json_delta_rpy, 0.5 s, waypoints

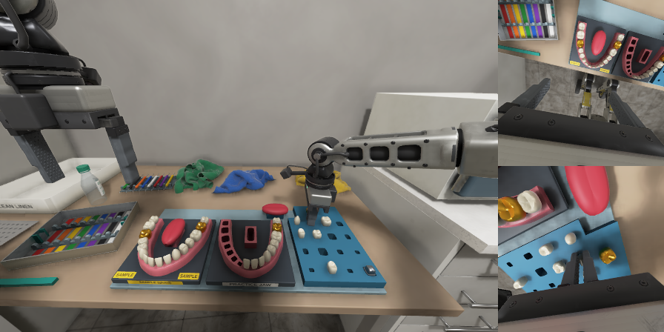R 500 -173 46, 0 0 -100, 98 -20 0, 9. L 352 244 273, 0 0 -100, 0 -100 0, 110. Base. Camera 132 1 394, 90 1 -43, 1 -100 0

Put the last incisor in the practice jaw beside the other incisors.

{"right": {"position": {"x": -8.9, "y": 14.0, "z": 89.3}, "rotation": {"roll": 0.2, "pitch": -0.1, "yaw": -3.3}, "grip": 0.00}}
